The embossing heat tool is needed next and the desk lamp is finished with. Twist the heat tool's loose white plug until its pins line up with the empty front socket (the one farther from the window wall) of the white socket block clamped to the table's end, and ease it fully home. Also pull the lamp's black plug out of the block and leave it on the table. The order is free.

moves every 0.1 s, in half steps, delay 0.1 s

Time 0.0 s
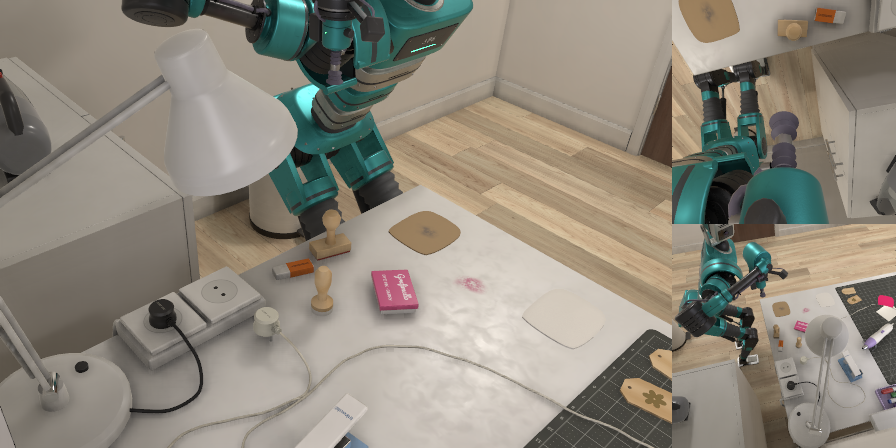C535 R505594474500600500426500433040e440569493

hold
R497506495500508500500
R495514486500522500500
R488530471500532500500
R482548455500534500500
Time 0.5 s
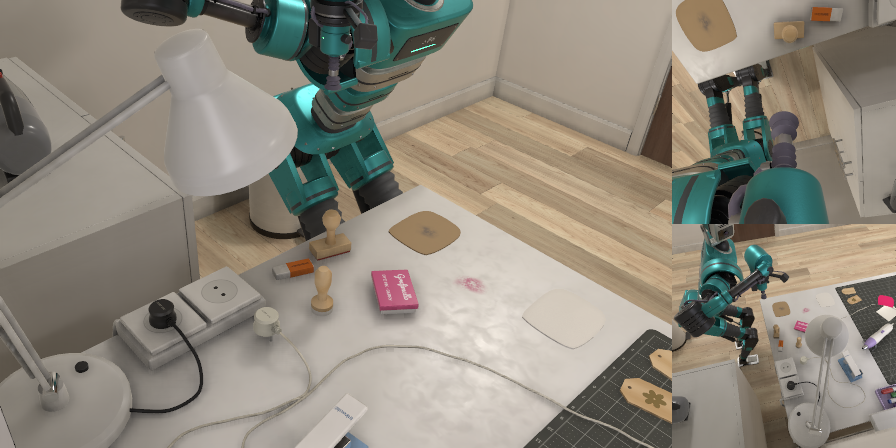C535 R504596471500600500419500441040e440569493

R478562444500532500500
R476568437500532500500
R474570434500532500500
R472570434498532500500
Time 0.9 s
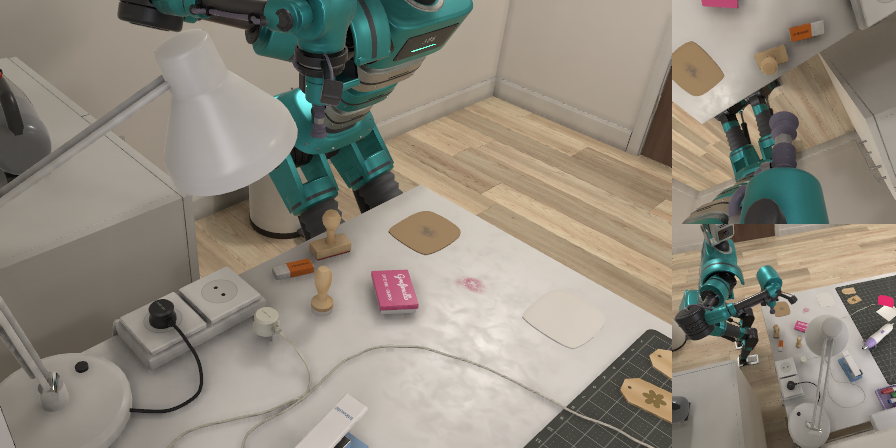C535 R499610459500600501407501464040e439572493

R472570434498534501500
R473570432498534501500
R476568429498532500500
R474562426498532500500
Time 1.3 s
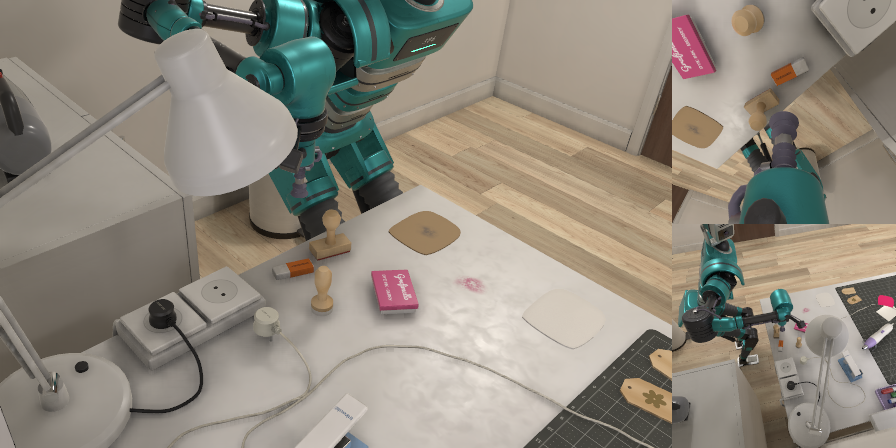C535 R493625444500600500401500488040e439575490

R476556420500532500500
R477552416500532500500
R477546416498534501500
R480536419498534501500
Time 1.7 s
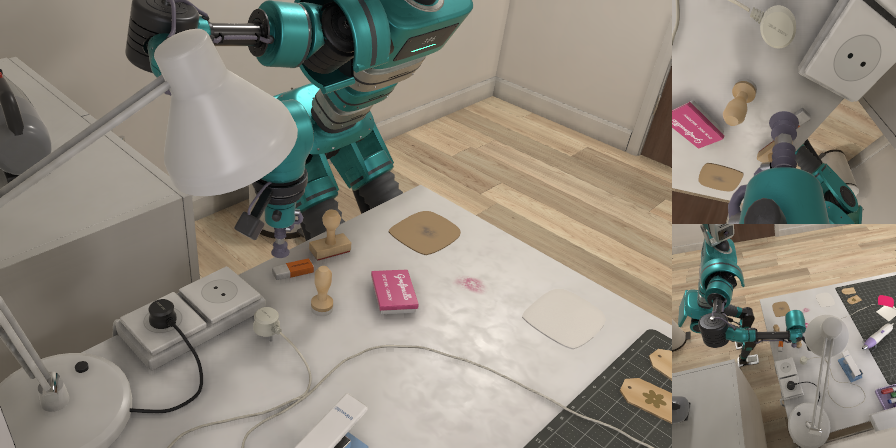C535 R487638426500600501401500513040e443581481

R485524433498524500500
R490514455498512500500
R495506476
R500502492
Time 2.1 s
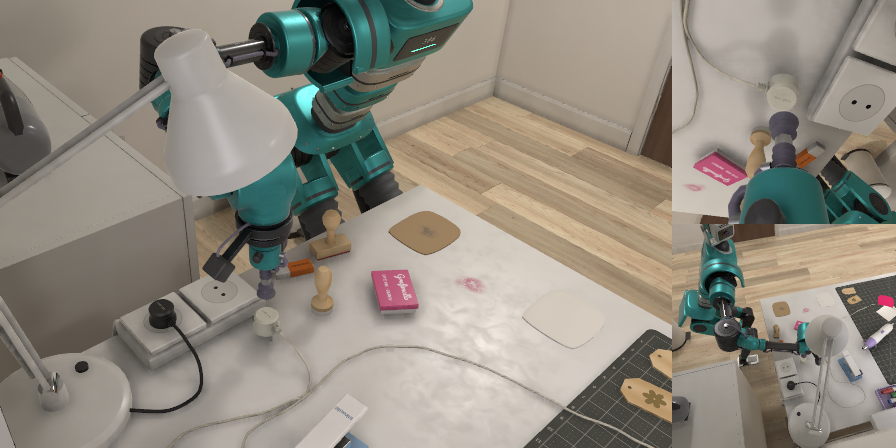C535 R484643414500600500404500528040e448590474

hold
hold
R500500500500502500460
R500510500
R500522500500500500500
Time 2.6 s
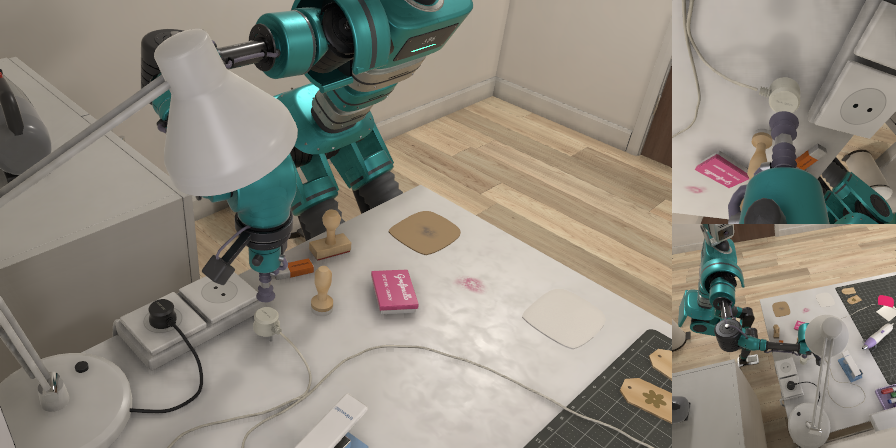C535 R484643413500600500404500528040e448591473

R500532502
R501538502
R502530500
R500518500
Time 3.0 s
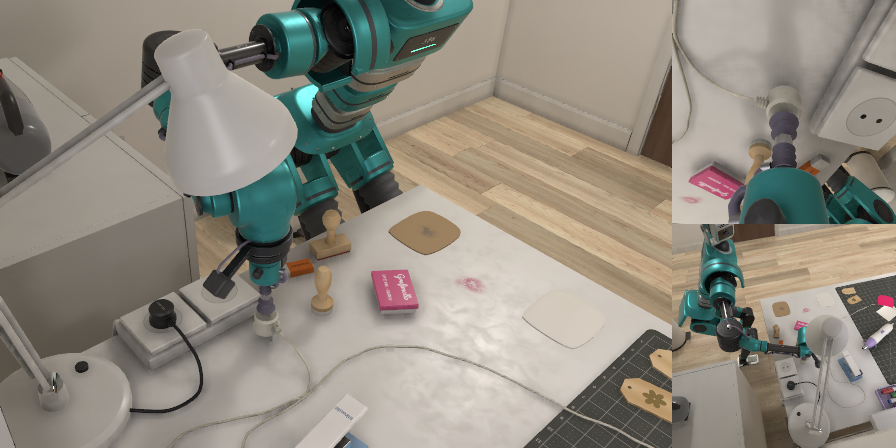C535 R484649414500600500404500528000e448592473

R500508500
hold
hold
R500494500
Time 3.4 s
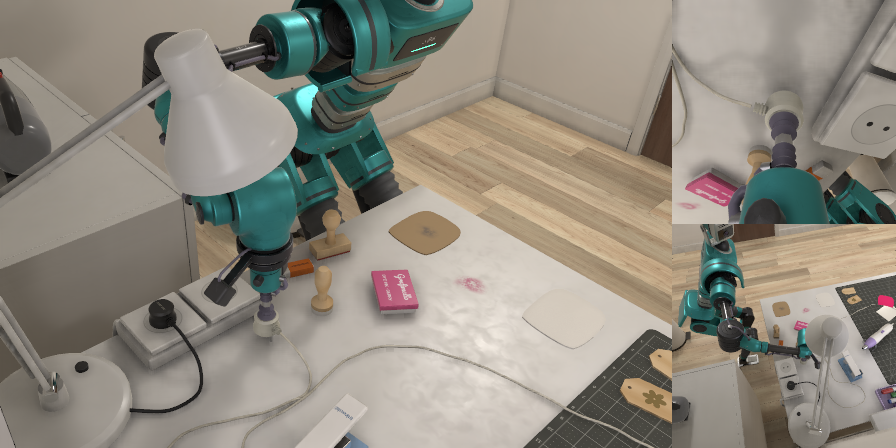C535 R484651413500600500404500528000e449593472

R498482501
R493460504
R485446513
R462462532
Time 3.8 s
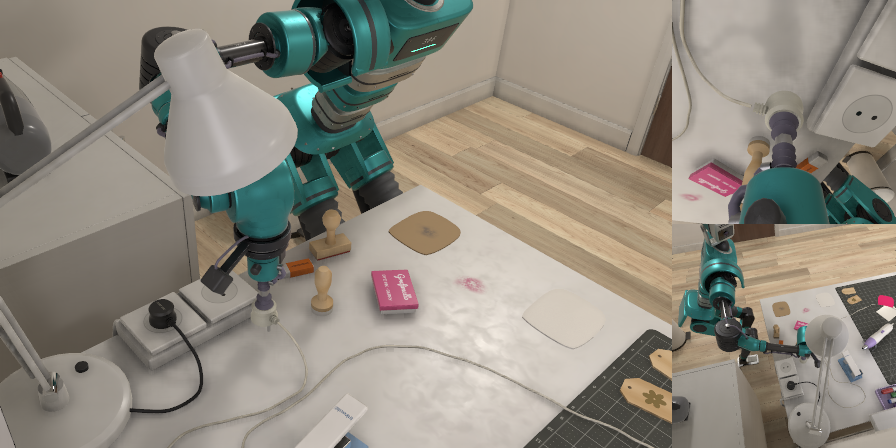C535 R483645414500600500404500528000e448591473

R441484550e466438558
R436498553
R444502546500502498500
R462502532
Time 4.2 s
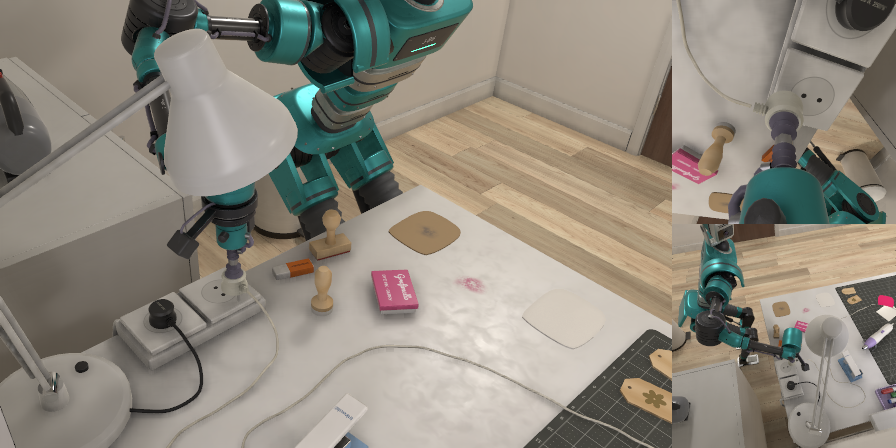C535 R471642424500600500404500528000e442579484

R477500519
R490500508
hold
hold
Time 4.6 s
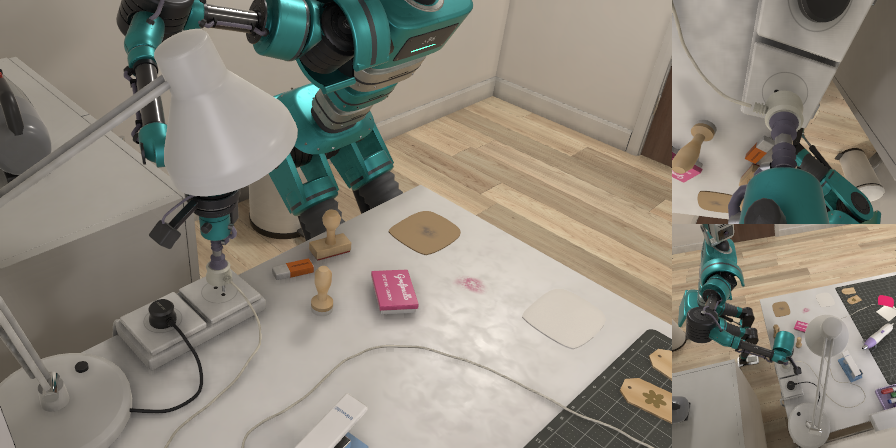C535 R467642428501600500404501529000e440575489

R498504500
R498506500502500500500
R500508498
R502510499
R500510500
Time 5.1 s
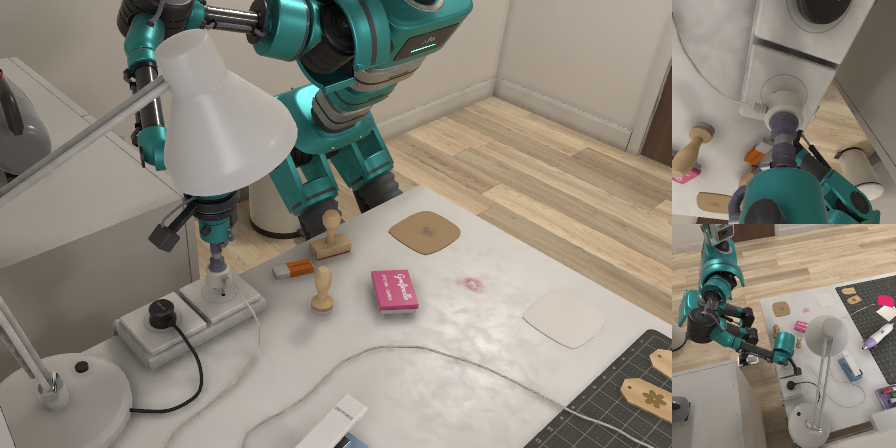C535 R467643428500600501404500529000e440576489

R500508500
R500506500
hold
hold
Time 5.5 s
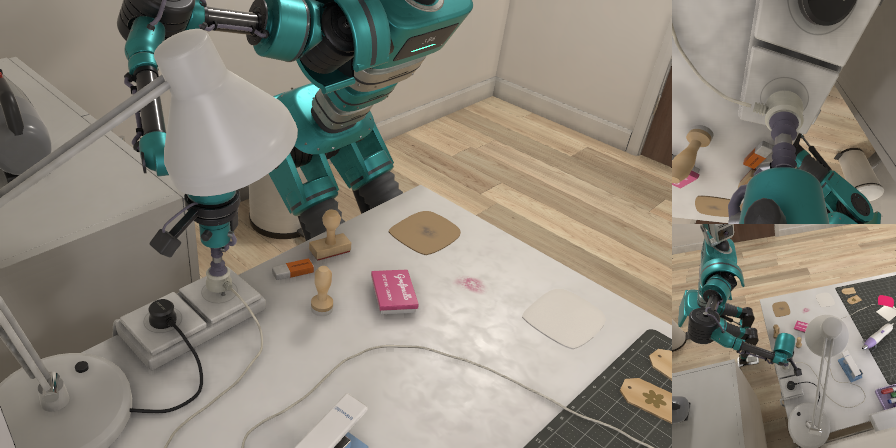C535 R467645428500600501404500529000e440576488

R500510500
R500518500
R500526500
R500528500
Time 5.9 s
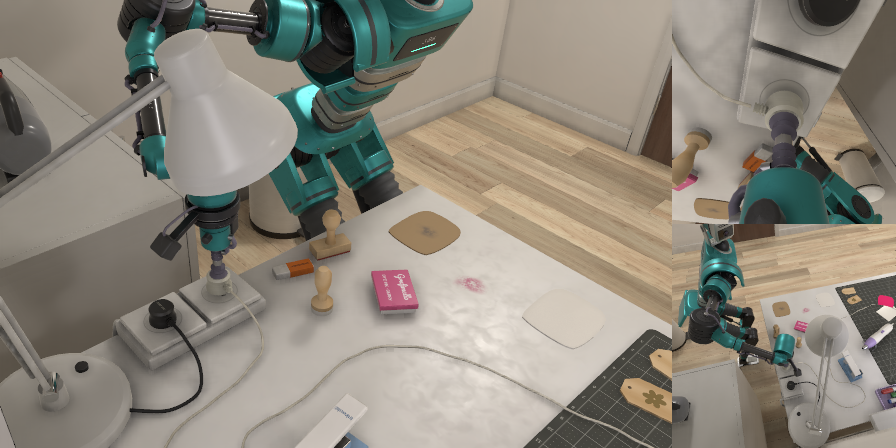C535 R467647428500600500404500529000e440576488

R500530500
R500536500
R500534500
R500532500
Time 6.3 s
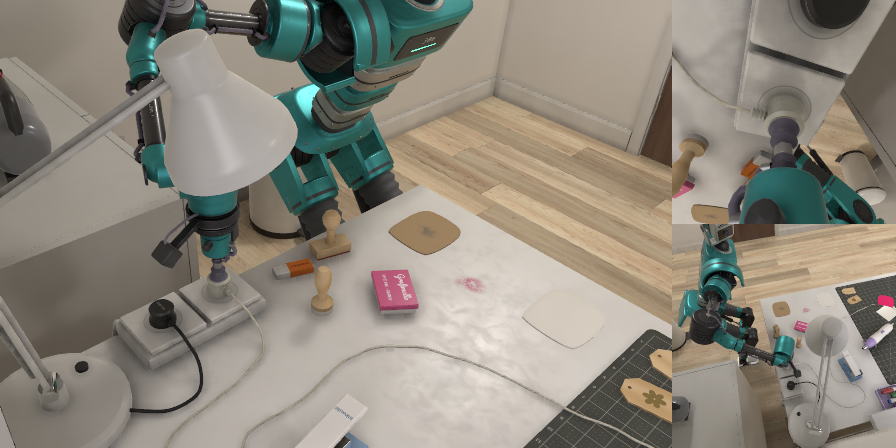C535 R467650428500600500404500529000e440577487

hold
hold
R500516500
R500508500
R500500500
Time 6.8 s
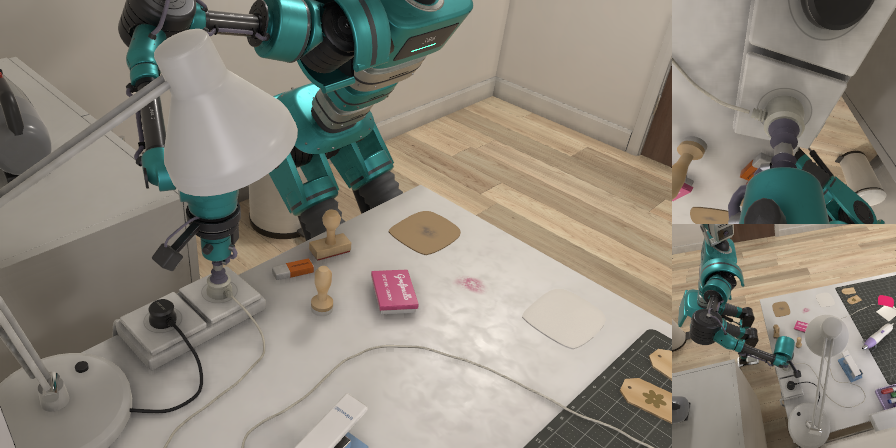C535 R467651428500600500404500529000e440578487

R500494500
R500492500
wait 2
R500494500500500500530
hold
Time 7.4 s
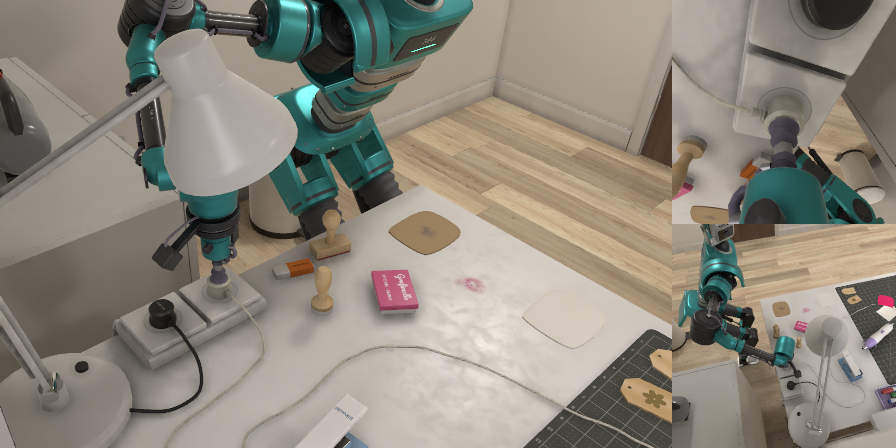C535 R467650428500600501404500529000e440577487

hold
hold
hold
hold
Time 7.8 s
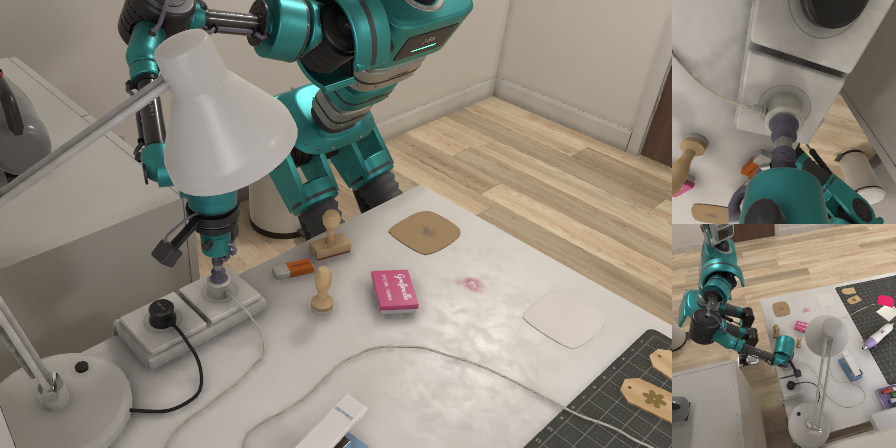C535 R467649428500600500404500529040e440577487

R500496500
R500484500
R486474489
R464472469
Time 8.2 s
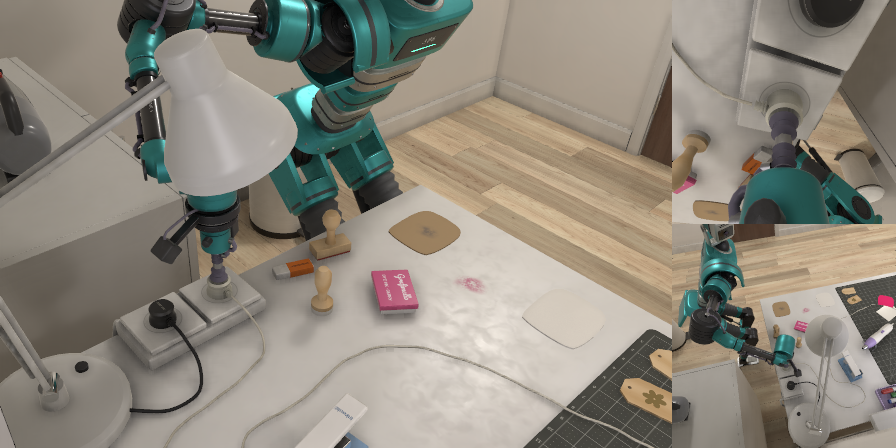C535 R466647428500600501404500529040e440576487

R444478450500500500460
R432492439
R439508444
R459524464498500501500
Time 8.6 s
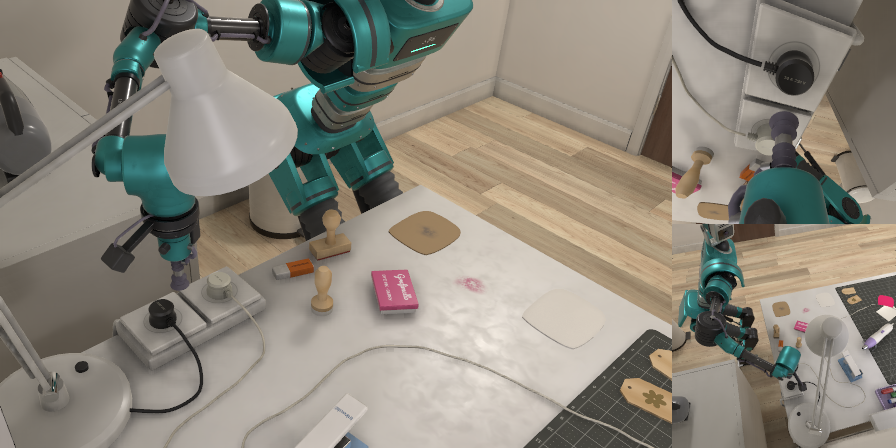C535 R454643416501600501404500529040e442580484

R478528480
R492524492
R500516498
hold
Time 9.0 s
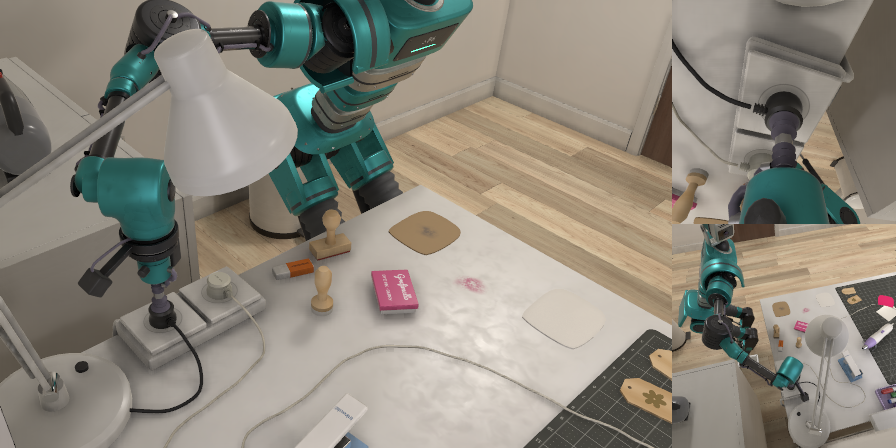C535 R450648413500600500404500529000e443584480

hold
hold
R500504500
R500498500
R500490500
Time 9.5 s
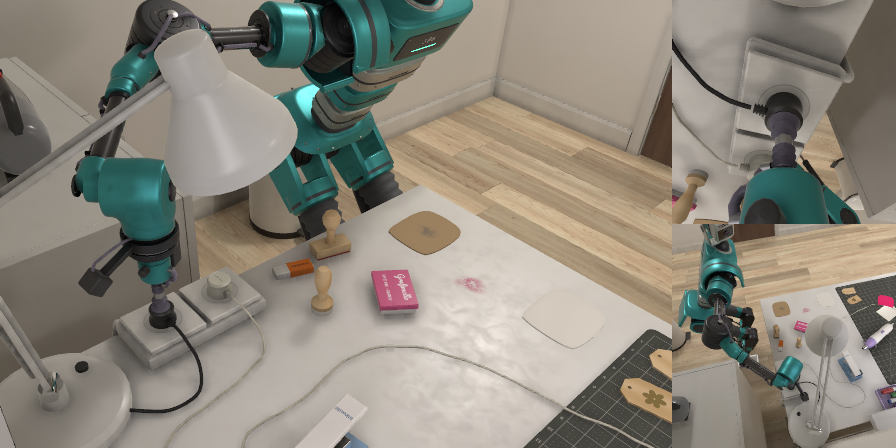C535 R450648413500600500404500529000e443584480

R500482500
R500472500
R500464500
R500462500
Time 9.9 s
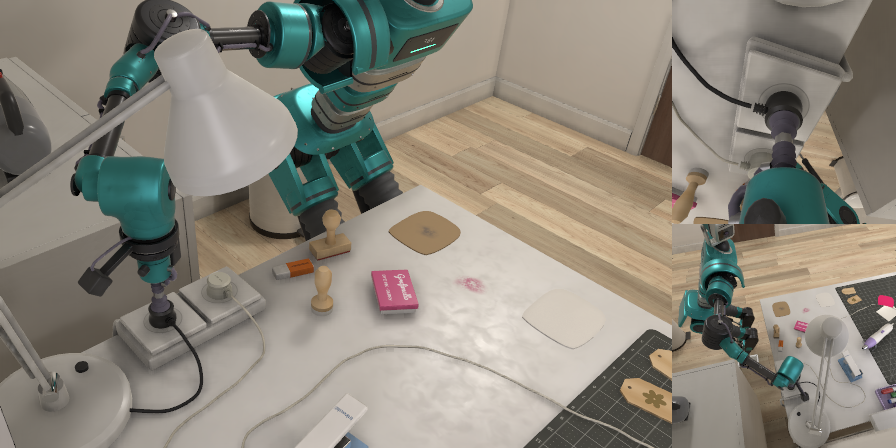C535 R450647413500600500404500529000e443584480

R502474500
Re498506501
R500502502
hold
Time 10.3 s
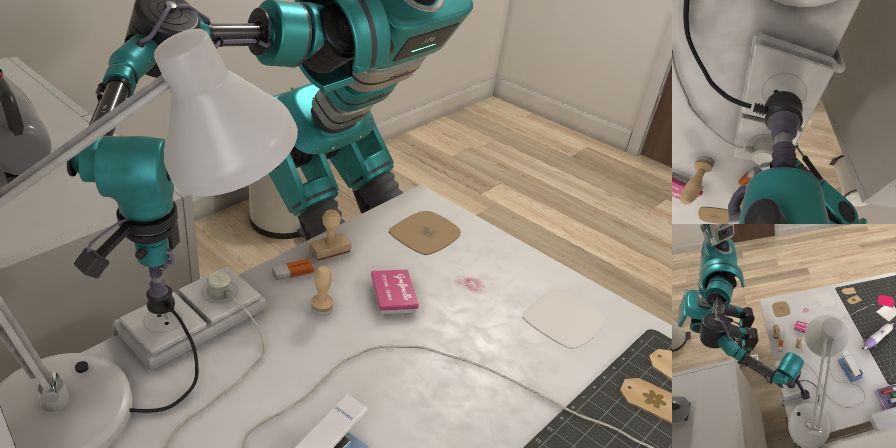C535 R450641412500600500404500529000e443583481

R500502500
R502500499500500502500
R512500495489498510500
R526498486479496520500
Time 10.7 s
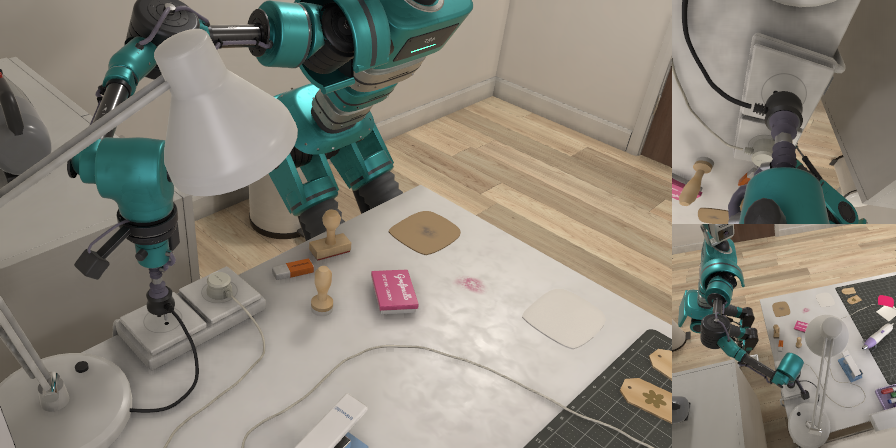C535 R450642412500600500404500529000e443583481

R547494474476496525500
R566498462476494525500
R576514456476494525500
R574528458474494525500
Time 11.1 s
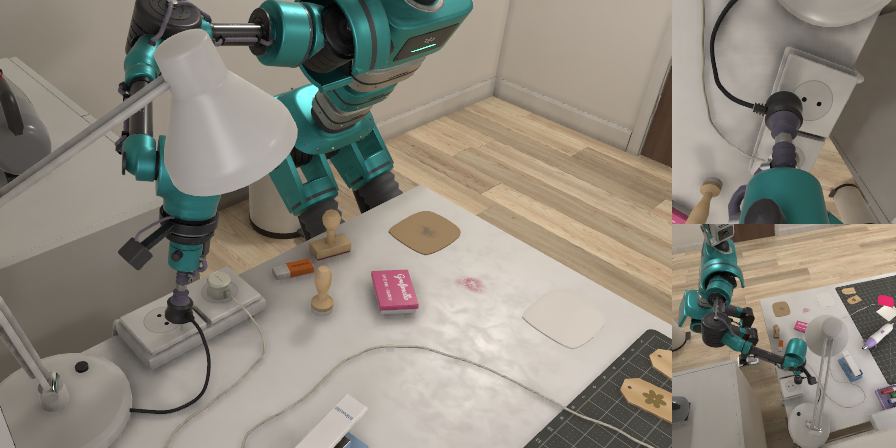C535 R460641407483597483404488526000e444582479

R550544473474494525500
R521550489474494525500
R507540497474494525500
R502524500476496523500
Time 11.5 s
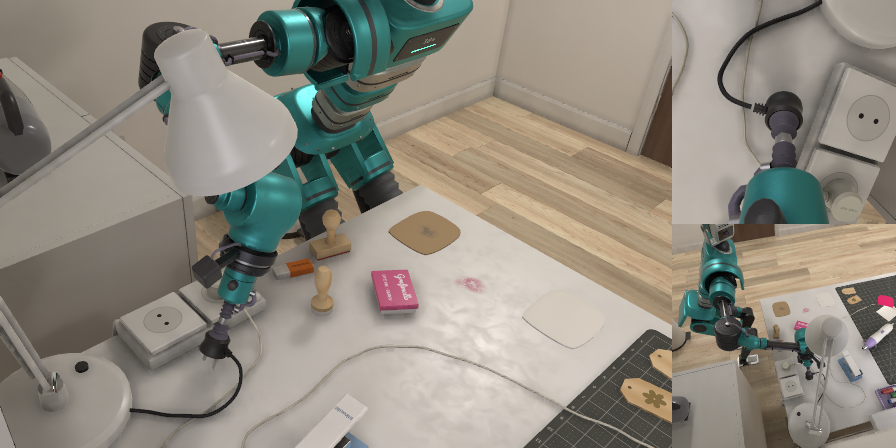C535 R471650401467587463407475526000e448590473

R500510500486498515500
hold
hold
hold
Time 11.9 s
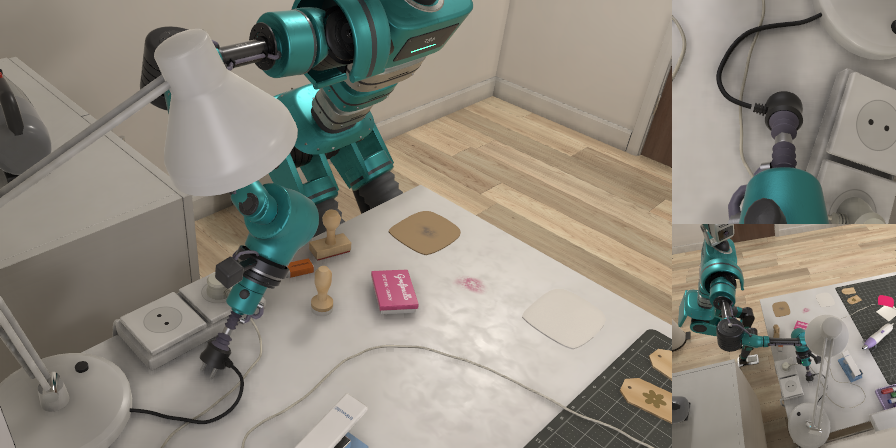C535 R471653401458578453409468527000e449591472

R500500500500500500530
hold
hold
hold
hold
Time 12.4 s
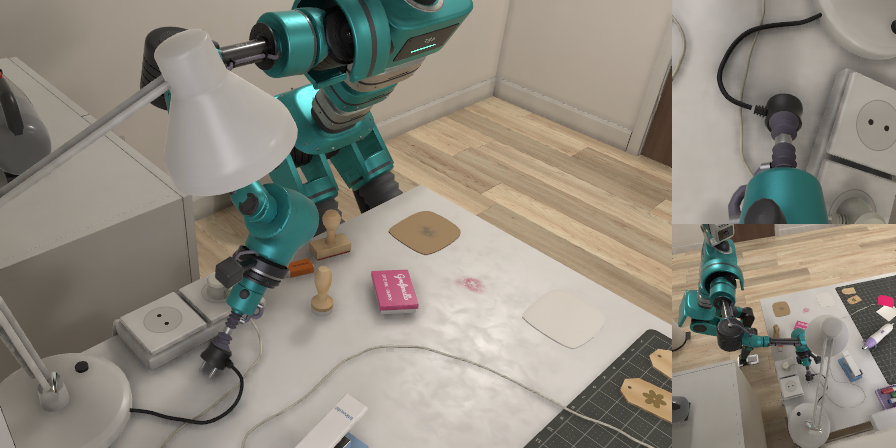C535 R471653401458578453409468527040e449591472

hold
R503496505
R508486510
R517466516
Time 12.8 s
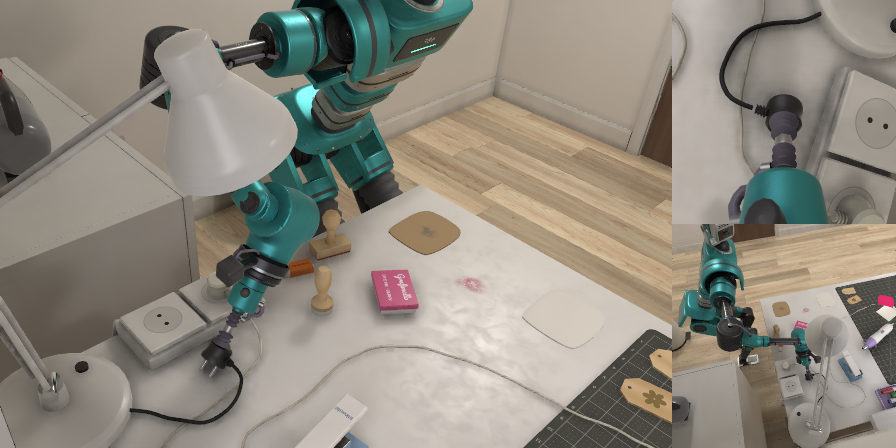C535 R471652401458578453409468527040e449591473

R527444525
R532430528e490478514
R532426530e491486512
R527436523
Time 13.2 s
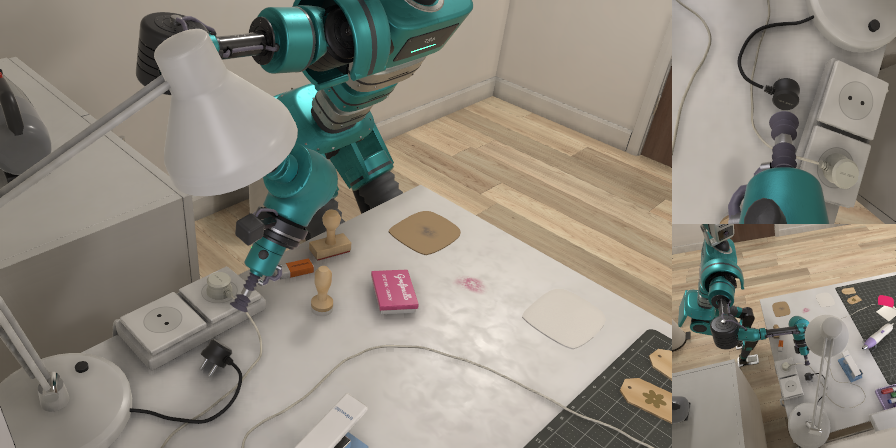C535 R477640407458578453409468527040e447586475

R519458515
R510478509
R503490503
R502498500
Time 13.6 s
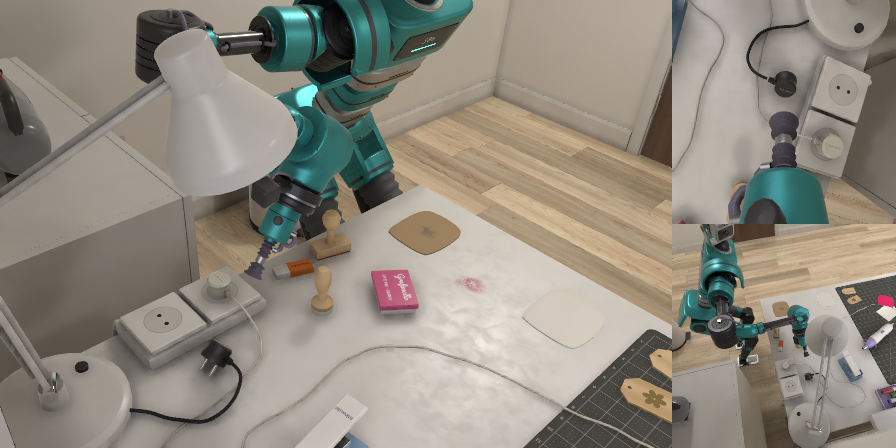C535 R481631410458578453409468527040e447585476

hold
hold
hold
hold
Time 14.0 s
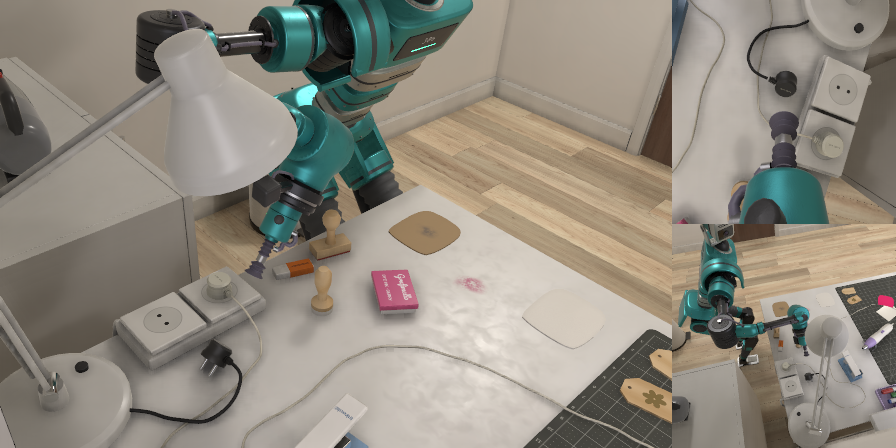C535 R481631410458578453409468527040e447585476

hold
hold
hold
hold
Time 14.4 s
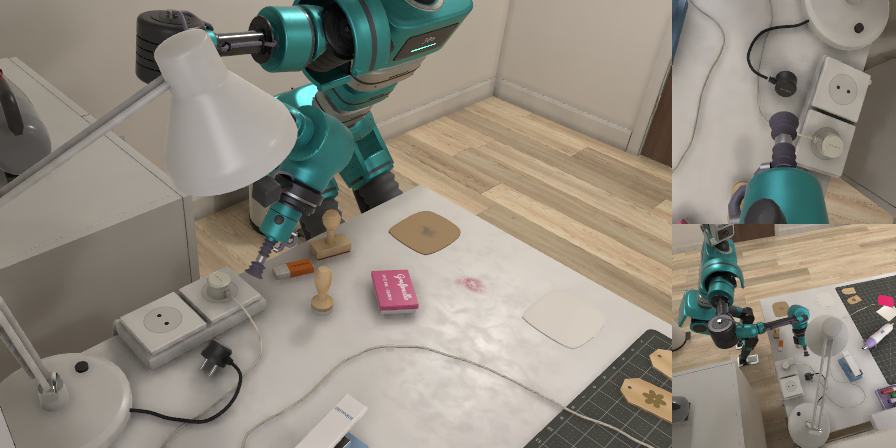C535 R481631410458578453409468527040e447585476

done
